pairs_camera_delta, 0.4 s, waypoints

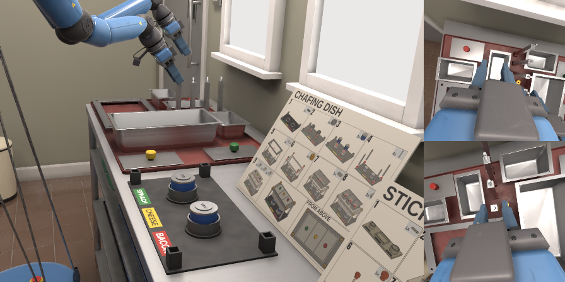R -124 -224 1596, 49 74 46, 35 31 -88, 34. L -104 -349 1715, 49 74 46, 35 32 -88, 34. Base. Camera 490, 4 -95 -32

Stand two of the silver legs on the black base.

R: position x=+5 y=+23 z=+12 rotation rx=+0.0 ry=-0.5 rz=-0.2 | L: position x=+0 y=+0 z=+0 | base forward=+0 left=+0 turn_left=+0.0
